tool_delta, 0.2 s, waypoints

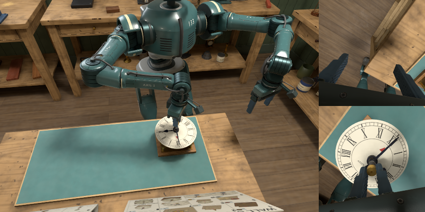R 78 672 542, -1 100 0, -43 0 -90, 18. L 424 638 601, 0 100 0, -89 0 -46, 90. Base. Camera 1632, 1 73 68, 100 -1 0

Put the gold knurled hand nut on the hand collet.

R500501514500500500483 L500500500500499500501 B500500500
